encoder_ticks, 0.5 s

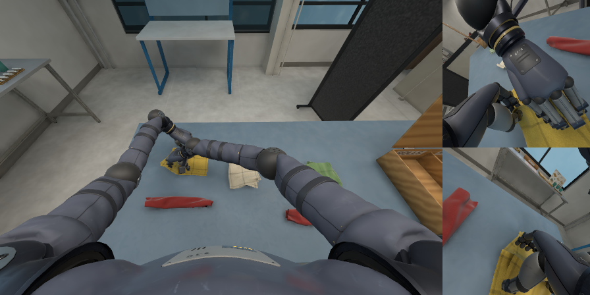R joints 56 -9 -92 51 72 -37 -17, 484 214 39, 0 0 -100, 23 97 0, 79, tips 15 0 124, 21 94 125, 4 95 125, -13 95 122, -28 94 107. L joints 45 14 -19 44 -121 93 79, 579 191 61, 0 0 -100, 23 97 0, 0, tips 17 -44 122, 20 -59 125, 4 -57 124, -12 -55 122, -28 -57 110. Torso joints 833. Base. Head 0 54. Camera 123 0 715, 58 0 -81, 0 -100 0
2689,1941,1001,2632,2865,1629,1850,79,15,0,124,21,94,125,4,95,125,-13,95,122,-28,94,107,2555,2204,1828,2550,677,3102,2948,0,17,-44,122,20,-59,125,4,-57,124,-12,-55,122,-28,-57,110,833,0,0,2048,2048,2666

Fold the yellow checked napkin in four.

2695,1950,986,2648,2816,1645,1884,55,15,14,124,21,80,125,4,81,125,-13,83,122,-28,82,110,2555,2205,1828,2550,677,3102,2948,0,17,-52,118,21,-51,122,4,-55,123,-12,-54,122,-28,-56,110,834,0,0,2048,2047,2666
